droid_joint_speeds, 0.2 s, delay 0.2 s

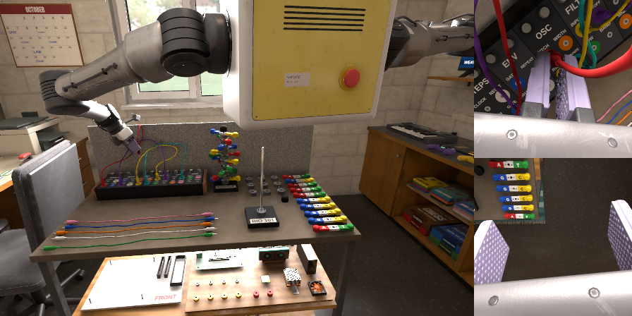R joints 124 84 -112 125 99 -98 40, 366 -420 471, 0 0 -100, 0 -100 0, 94. L joints 61 59 -80 67 111 -60 -61, 567 450 194, 15 -44 -88, -84 -53 12, 10. Torso joints 509. Camera -514 268 528, 91 -23 -36, -25 -97 -1

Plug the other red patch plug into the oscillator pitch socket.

[-0.01, 0.00, 0.00, 0.00, 0.00, 0.01, 0.01, 0.00, -0.24, -0.07, -0.05, -0.19, 0.23, 0.22, -0.37, 0.99, 0.002]
